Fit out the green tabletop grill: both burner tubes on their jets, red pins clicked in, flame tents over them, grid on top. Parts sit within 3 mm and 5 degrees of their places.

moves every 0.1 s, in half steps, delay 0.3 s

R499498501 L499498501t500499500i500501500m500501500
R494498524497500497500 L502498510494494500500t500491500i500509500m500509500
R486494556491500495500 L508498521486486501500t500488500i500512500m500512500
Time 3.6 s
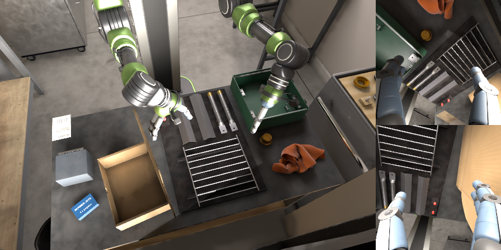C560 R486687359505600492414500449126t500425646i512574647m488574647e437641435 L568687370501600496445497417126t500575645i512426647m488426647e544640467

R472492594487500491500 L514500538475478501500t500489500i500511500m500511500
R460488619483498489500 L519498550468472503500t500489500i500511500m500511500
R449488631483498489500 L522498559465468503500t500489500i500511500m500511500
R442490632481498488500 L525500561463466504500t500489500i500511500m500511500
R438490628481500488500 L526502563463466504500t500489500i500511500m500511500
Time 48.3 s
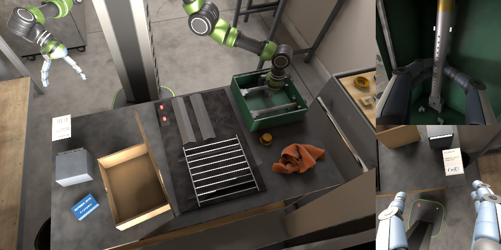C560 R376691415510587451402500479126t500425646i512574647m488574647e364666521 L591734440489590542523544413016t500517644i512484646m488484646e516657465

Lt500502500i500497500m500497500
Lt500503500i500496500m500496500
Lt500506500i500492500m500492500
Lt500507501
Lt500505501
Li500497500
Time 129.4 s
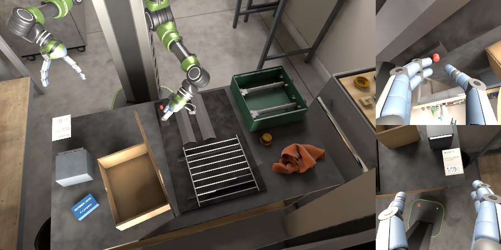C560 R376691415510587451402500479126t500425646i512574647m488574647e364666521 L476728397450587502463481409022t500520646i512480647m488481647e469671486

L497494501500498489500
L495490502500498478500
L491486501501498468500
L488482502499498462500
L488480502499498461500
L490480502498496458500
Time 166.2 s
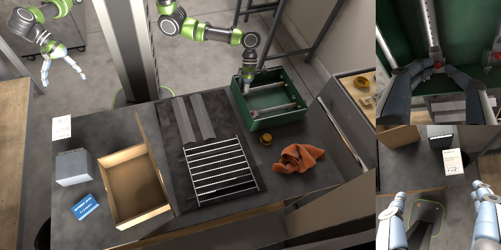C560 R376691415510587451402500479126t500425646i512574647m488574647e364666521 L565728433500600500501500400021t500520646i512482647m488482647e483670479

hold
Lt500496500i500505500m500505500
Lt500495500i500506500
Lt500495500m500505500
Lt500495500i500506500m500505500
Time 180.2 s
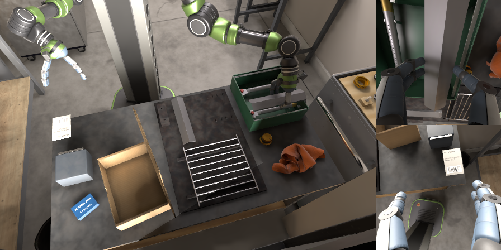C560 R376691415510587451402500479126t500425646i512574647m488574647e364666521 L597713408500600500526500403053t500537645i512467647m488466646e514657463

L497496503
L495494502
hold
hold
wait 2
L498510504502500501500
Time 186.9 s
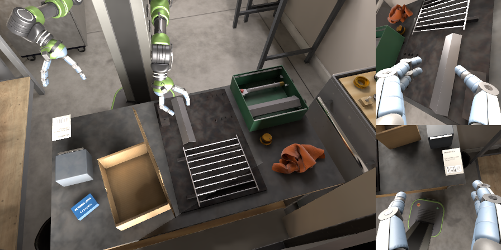C560 R376691415510587451402500479126t500425646i512574647m488574647e364666521 L491721401555571456417542463065t500542645i512459647m488460646e467665517

L510520491532500538500
L510520491531500539500
L510520491531500539500
L512522492531500539500
L512522492532500538500
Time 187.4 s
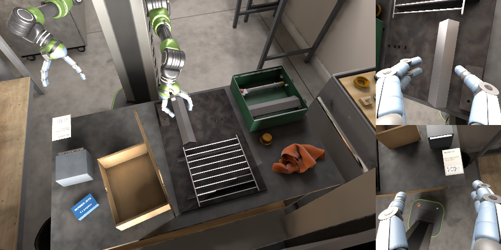C560 R376691415510587451402500479126t500425646i512574647m488574647e364666521 L493725400535590473408527471065t500542645i512459647m488460646e464669502

L511524494531500535500
L509524493529498534500
L506532496522498525500
L503538497514500517500
L502544501
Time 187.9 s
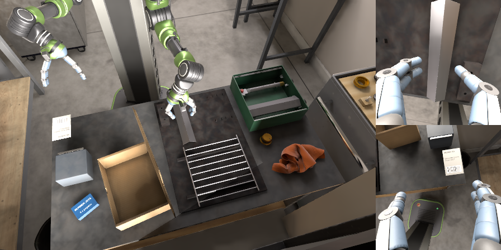C560 R376691415510587451402500479126t500425646i512574647m488574647e364666521 L494730399512599492404509475065t500542645i512459647m488460646e468671488

L499542502
L499530502
hold
hold
hold
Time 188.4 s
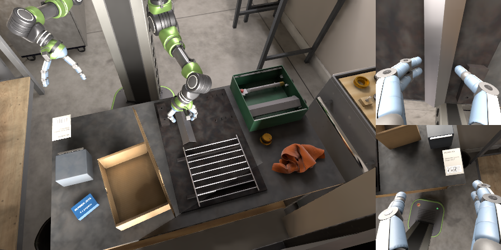C560 R376691415510587451402500479126t500425646i512574647m488574647e364666521 L495738398502600501403502475065t500542645i512459647m488460646e473671479

hold
hold
hold
L501500503
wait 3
L499502502
L499504502t500499500
hold
Lt500499501
hold
hold
Lt500495500i500508500m500505500
Li500510500
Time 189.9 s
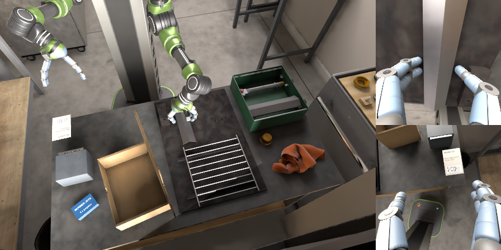C560 R376691415511587451402500479126t500425646i512574647m488574647e364666521 L495740398501600500403501475064t500542646i512459647m488460646e473671479

Li500505500
Lt500495500i500499500m500505500
Lt500495500m500505500
Li500498500
Lt500499500m500499500
Lt500496500i500503500m500502500
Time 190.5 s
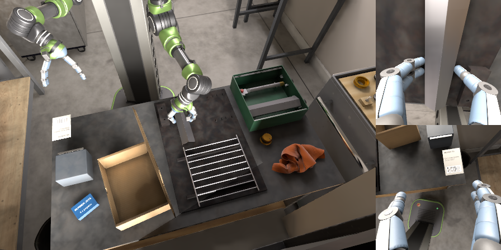C560 R376691415511587451402500479126t500425646i512574647m488574647e364666521 L495740398501600500403501475058t500540646i512465647m488465646e473671479

Lt500493499i500506499m500504499
Lt500490499i500508499m500507499
hold
Lt500490499i500506499m500507499
Lm500507499
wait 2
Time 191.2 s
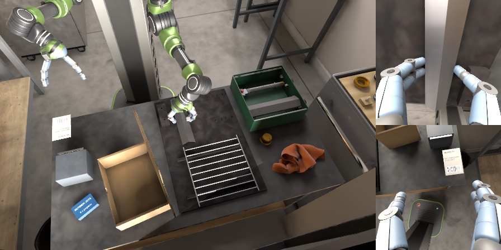C560 R376691415511587451402500479126t500425646i512574647m488574647e364666521 L495740398501600500403501475054t500539645i512468646m488468646e473671479

L501480503
L507456503501498498500
L527438509499486497500
L549432519499474497500
L570436530498462499500
L582440537498456499500
L588442544498452499500
L589444547498452499500
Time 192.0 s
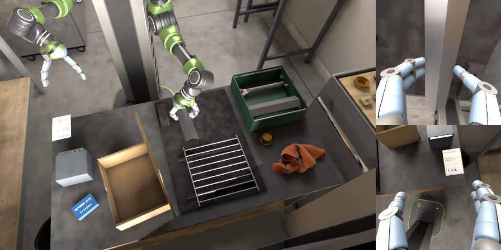C560 R376691415510587451402500479126t500425646i512574647m488574647e364666521 L498732399502600500405502469054t500538645i512467646m488468646e472671480

L591442547498452499500
L592444548498452499500
L595448547499452497500
L598454546499452497500
L599462544501452498500
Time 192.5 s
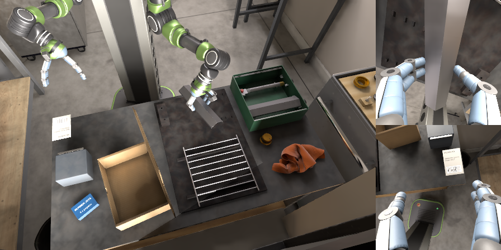C560 R376691415510587451402500479126t500425646i512574647m488574647e364666521 L516720407502600499420501440054t500538645i512467646m488468646e471671482

L600468545500452500500
L601476548500452500500
L603482548500452500500
L603488548500452500500
L604494547500452500500
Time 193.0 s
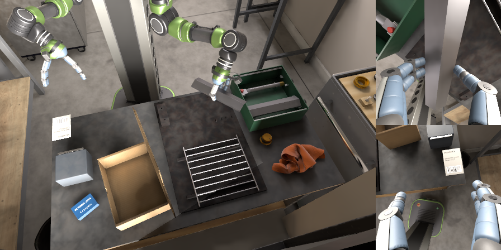C560 R376691415510587451402500479126t500425646i512574647m488574647e364666521 L538711417502600499448501415054t500538645i512467646m488468646e477671480

L604498547500450500500
L603500544502450501500
L603500544502452501500
L603498544500452500500
L603498548500452500500
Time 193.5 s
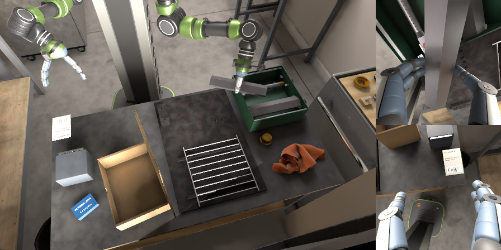C560 R376691415510587451402500479126t500425646i512574647m488574647e364666521 L558710426501600500477500403054t500538645i512467646m488468646e484670478

L601500550500452500500
L585506545500460500500
L565514536498468499500
L538514523
hold
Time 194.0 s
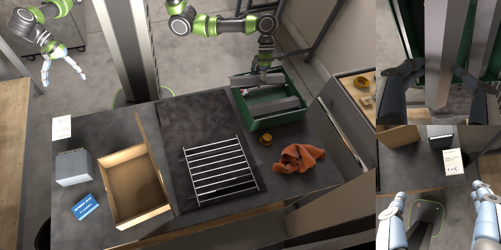C560 R376691415510587451402500479126t500425646i512574647m488574647e364666521 L582710436499600500515501401054t500538645i512467646m488468646e498667477

hold
L499496502
L497496501501500498500
hold
hold
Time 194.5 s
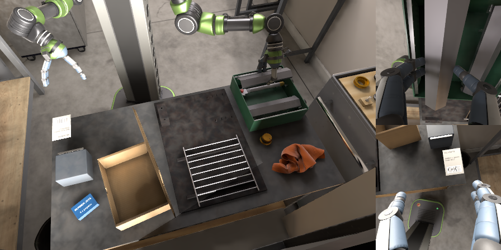C560 R376691415510587451402500479126t500425646i512574647m488574647e364666521 L588713440499600500526500403054t500538645i512467646m488468646e500666477

L497510503499500502500
L496522505
L496534505501500503500
L497538503
L497544503
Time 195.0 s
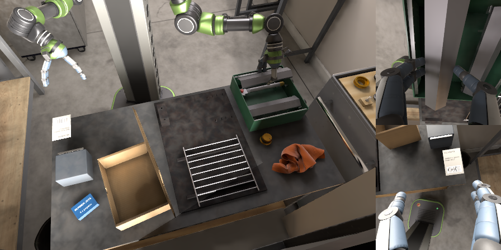C560 R376691415510587451402500479126t500425646i512574647m488574647e364666521 L588713440500600500526500403054t500538645i512467646m488468646e500666477

L497546501
L497542501
L497534501
L499520502
hold
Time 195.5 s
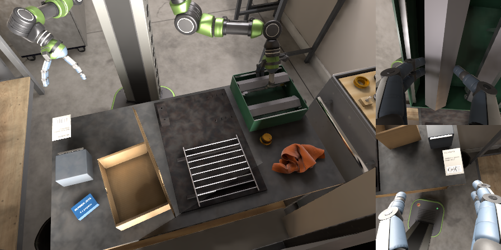C560 R376691415510587451402500479126t500425646i512574647m488574647e364666521 L588721440499600501526501403054t500538645i512467646m488468646e500666477

hold
hold
L496502505497500501500
hold
hold
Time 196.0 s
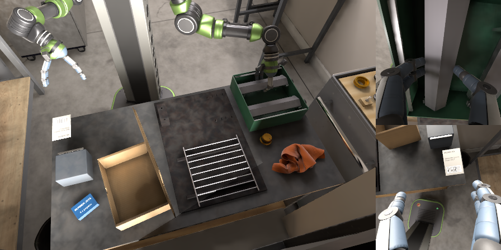C560 R376691415510587451402500479126t500425646i512574647m488574647e364666521 L588726440499600501525502403053t500538645i512467646m488468646e501666477

hold
Lt500495500i500503500m500504500
Lt500499500i500499500m500499500
Lt500502500i500498500m500498500
Lt500503500i500497500m500497500
Lt500504500i500496500m500496500
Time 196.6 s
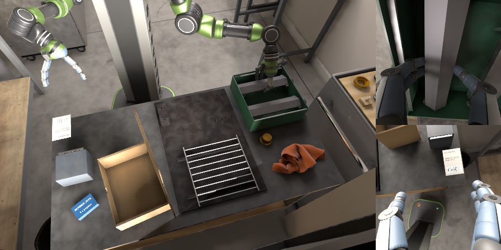C560 R376691415510587451402500479126t500425646i512574647m488574647e364666521 L588726440498600501525502403054t500538645i512467647m488467647e501666477

L498500506t500504500i500495500m500495500
Lt500501500i500494500
Li500494499m500494499
Li500494499m500494499
Li500493499m500493499
L497500507
Li500493500m500493500
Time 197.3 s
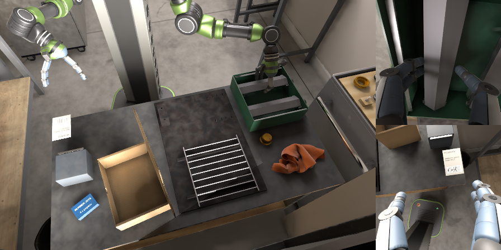C560 R376691415510587451402500479126t500425646i512574647m488574647e364666521 L588726439498600501525501403060t500542645i512465646m488465646e501666477

Li500492500m500493500
Lm500493500
L496498509i500492500m500492500
L496496509
L496474509i500491500
L496440509m500492500
L486416492495500496500m500492500
L470416454488500486500i500497500m500497500
L449432417483500480500i500502500m500502500
L432450395478500475500i500504500m500503500
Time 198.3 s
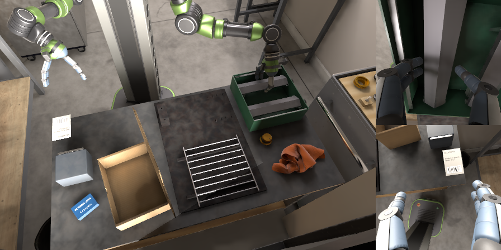C560 R376691415510587451402500479126t500425646i512574647m488574647e364665521 L588723440498600501525501403066t500542645i512459646m488459646e501666477

L425460385473500476500
L420470383473500477500
L420480383472500479500
L422492382475500483500
L425502381476500485500
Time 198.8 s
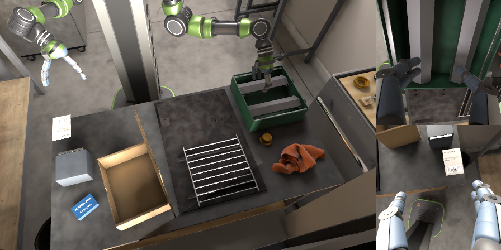C560 R376691415510587451402500479126t500425646i512574647m488574647e364666521 L579709424511599489525487404066t500542645i512459646m488458646e488669477

L426508379477500488500
L424512378478502491500
L426514379481502494500
L427518380484502497500
L428520378487502501500
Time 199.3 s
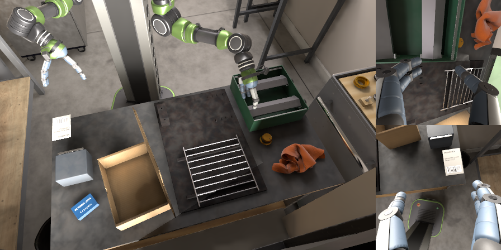C560 R376691415510587451402500479126t500425646i512574647m488574647e364666521 L564708399523593473522468408066t500542645i512459646m488459646e476671480

L428522378488502503500
L429522376490504504500
L430526379493504506500
L431526377493502506500
L435526387495502507500
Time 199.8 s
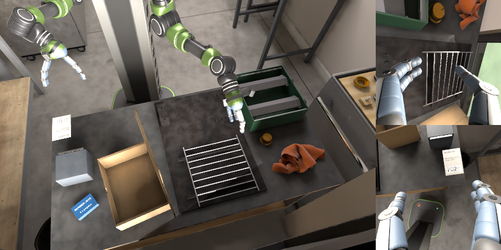C560 R376691415510587451402500479126t500425646i512574647m488574647e364666521 L549712373525589462520457412066t500542645i512459646m488459646e476671476

L441524399495500507500
L455516427496500505500
L474508459497500503500
hold
hold
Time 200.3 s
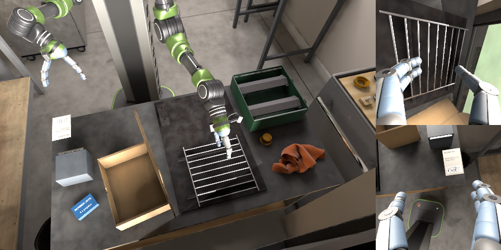C560 R376691415510587451402500479126t500425646i512574647m488574647e364666521 L535717348520589459521455413066t500542645i512459646m488459646e481668464

hold
hold
L501512498511500505500
L503524493524500510500
L505536489535500515500
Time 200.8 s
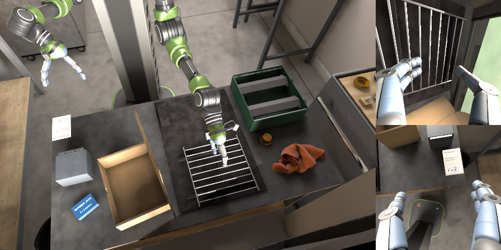C560 R376691415510587451402500479126t500425646i512574647m488574647e364665521 L532719343519588457522454414066t500542645i512459646m488459646e481667460

L506542485540502519500
L505548487543502521500
L506548485543500521500
L505548489540500517500
L504548491533500514500
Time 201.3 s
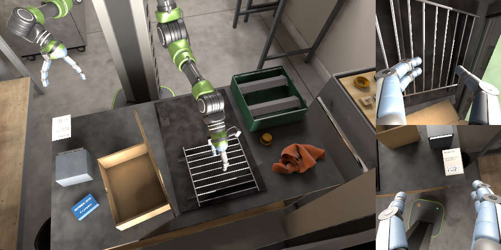C560 R376691415510587451402500479126t500425646i512574647m488574647e364666521 L532724342513595472524470408066t500542645i512459646m488459646e485664451

L502546496522500509500
L500542500
L499528502
hold
L499502502500500500500
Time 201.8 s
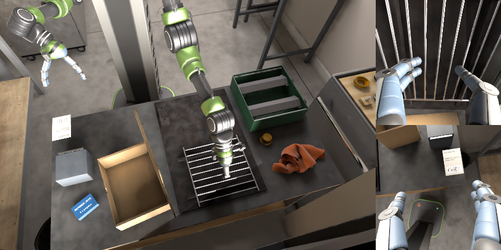C560 R376691415510587451402500479126t500425646i512574647m488574647e364665521 L533735339501600498526498403066t500542645i512459646m488459646e494652432

hold
hold
hold
Lt500492500i500509500m500508500
Lt500498500i500502500m500502500
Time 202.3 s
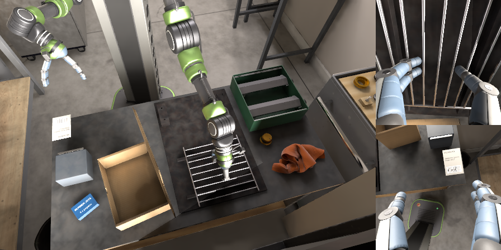C560 R376691415510587451402500479126t500425646i512574647m488574647e364665521 L533739340500600500526500403066t500542645i512459646m488459646e496649429

Lt500494499i500504500m500505500
Lt500499500i500499500m500505500
Lt500499500
Lt500498500i500502500m500501500
Lt500493499i500505499m500503499
Lt500488498i500508499m500506499
L500484504t500488498i500508499m500508499
L503458508501502498500t500488498i500509499m500509499
L509430524503502497500
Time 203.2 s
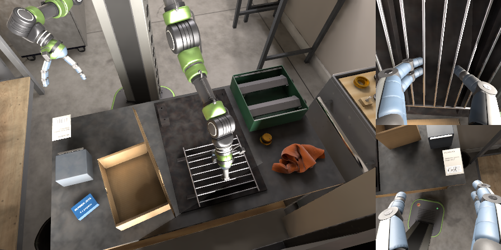C560 R376691415510587451402500479126t500425646i512574647m488574647e364665521 L533739340500600500526500403057t500537645i512464646m488464647e496649429

L519408547506502496500m500510499
L528398573508502497500
L535398591506500496500
L541408602506500496500
L549422610503498497500
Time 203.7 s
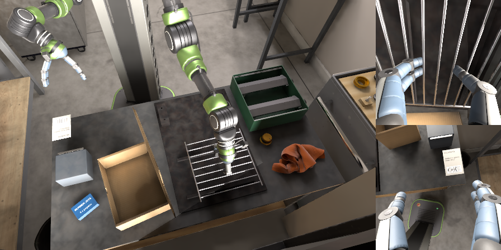C560 R376691415510587451402500479126t500425646i512574647m488574647e364665521 L536729344501600502525502403055t500536645i512464646m488464647e494654435

L561440613500498500500
L571456613
L580470613497498503500
L585478612497498503500
L587484611497500503500
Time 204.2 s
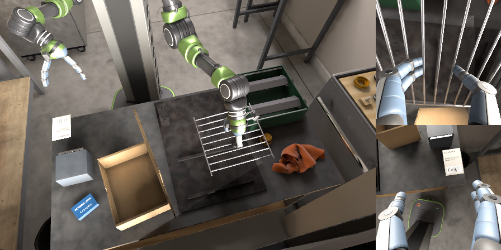C560 R376691415510587451402500479126t500425646i512574647m488574647e364665521 L546713365503600504526503403055t500536645i512464646m488464647e492662450

L587488613497500503500
L587490611
L588490609
L589490608
L591490608500500500500
